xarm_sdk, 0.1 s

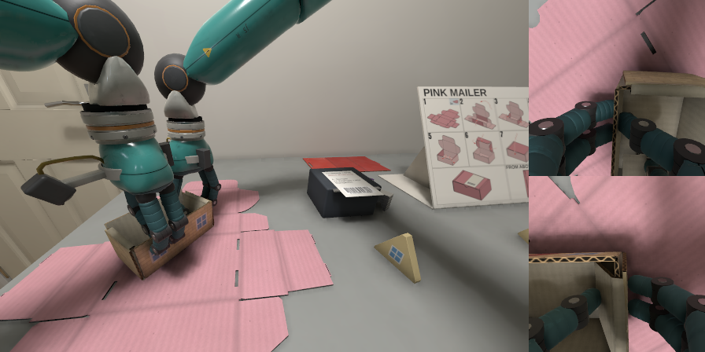R 481 -176 833, -1 7 -100, 24 -97 -7, 21, tips 0 -22 145, 12 18 145, -12 16 145. L 417 -95 858, 0 0 -100, 97 22 0, 0, tips 0 8 144, 12 -6 146, -12 -6 145. Base. Head -45 25. Camera 172 -65 1049, 64 -64 -42, -71 -71 0
right.set_servo_cartesian([481.4, -176.3, 832.8, -175.8, -0.5, 13.8])
right.set_gripper_position(144)
right.move_thumb(0.0, -21.5, 145.2)
right.move_index(11.5, 17.6, 145.4)
right.move_middle(-11.5, 16.4, 145.5)
left.set_servo_cartesian([416.6, -95.2, 858.1, -179.9, 0.0, 103.0])
left.set_gripper_position(0)
left.move_thumb(0.0, 7.6, 143.9)
left.move_index(11.5, -6.4, 145.6)
left.move_middle(-11.5, -6.4, 145.2)
base.move(0.0, 0.0, 0.0)
head.move(-45.0, 25.1)

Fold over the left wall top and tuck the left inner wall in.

right.set_servo_cartesian([482.1, -177.2, 831.8, -175.9, -0.4, 13.8])
right.set_gripper_position(36)
right.move_thumb(0.0, -11.5, 142.2)
right.move_index(11.5, 13.6, 144.4)
right.move_middle(-11.5, 12.4, 144.4)
left.set_servo_cartesian([417.3, -95.9, 858.0, -179.8, 0.0, 103.1])
left.move_thumb(0.0, -11.2, 134.0)
left.move_index(11.5, 9.8, 138.4)
left.move_middle(-11.5, 7.9, 139.0)
base.move(0.0, -0.1, 0.0)
